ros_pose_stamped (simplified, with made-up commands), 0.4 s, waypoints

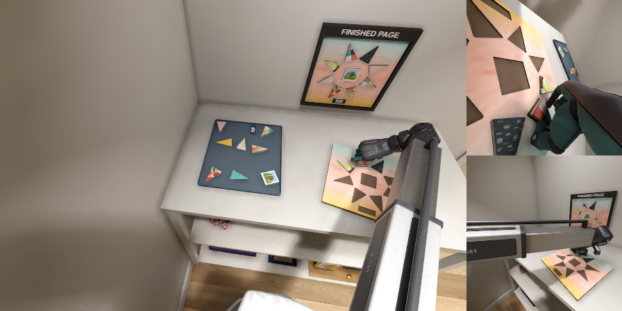R 774 19 14, 30 19 -94, -57 82 -1, 10, tips 18 26 104, 17 70 105, 7 33 70, -8 29 64, -17 31 57. Base. Camera 21 207 770, 55 29 -78, 48 -88 0
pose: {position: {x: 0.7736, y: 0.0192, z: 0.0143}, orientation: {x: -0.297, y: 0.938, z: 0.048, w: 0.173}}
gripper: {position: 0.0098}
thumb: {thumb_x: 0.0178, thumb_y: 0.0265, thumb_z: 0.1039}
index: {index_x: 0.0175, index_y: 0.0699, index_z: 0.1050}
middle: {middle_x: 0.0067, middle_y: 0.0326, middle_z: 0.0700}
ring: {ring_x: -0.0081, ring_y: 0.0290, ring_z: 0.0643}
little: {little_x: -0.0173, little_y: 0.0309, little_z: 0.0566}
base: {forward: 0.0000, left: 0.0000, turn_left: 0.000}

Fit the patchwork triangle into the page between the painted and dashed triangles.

pose: {position: {x: 0.7740, y: 0.0188, z: 0.0127}, orientation: {x: -0.297, y: 0.938, z: 0.048, w: 0.173}}
gripper: {position: 0.0110}
thumb: {thumb_x: 0.0178, thumb_y: 0.0255, thumb_z: 0.1040}
index: {index_x: 0.0174, index_y: 0.0709, index_z: 0.1050}
middle: {middle_x: 0.0067, middle_y: 0.0316, middle_z: 0.0712}
ring: {ring_x: -0.0091, ring_y: 0.0290, ring_z: 0.0643}
little: {little_x: -0.0167, little_y: 0.0309, little_z: 0.0573}
base: {forward: -0.0001, left: 0.0003, turn_left: 0.000}
